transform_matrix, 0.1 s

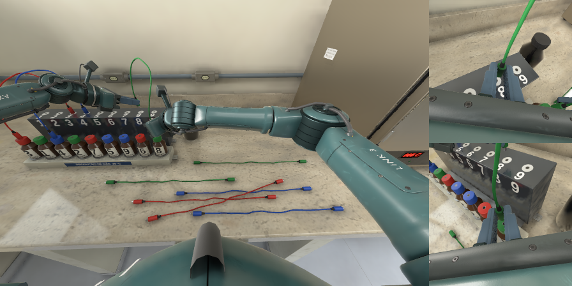R 541 198 172, 56 66 -51, 77 -64 1, 12. L 648 292 215, 67 -56 -49, -64 -77 1, 12. Base. Camera 113 -3 461, 75 -2 -66, -3 -100 0
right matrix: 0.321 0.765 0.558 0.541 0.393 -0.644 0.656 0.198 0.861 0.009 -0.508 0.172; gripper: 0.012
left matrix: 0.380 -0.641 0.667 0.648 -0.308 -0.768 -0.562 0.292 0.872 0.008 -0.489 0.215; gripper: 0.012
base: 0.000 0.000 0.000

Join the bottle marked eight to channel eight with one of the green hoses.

right matrix: 0.321 0.765 0.558 0.539 0.379 -0.644 0.665 0.197 0.868 -0.002 -0.497 0.167; gripper: 0.000
left matrix: 0.373 -0.641 0.671 0.648 -0.308 -0.768 -0.562 0.292 0.875 0.003 -0.483 0.207; gripper: 0.000
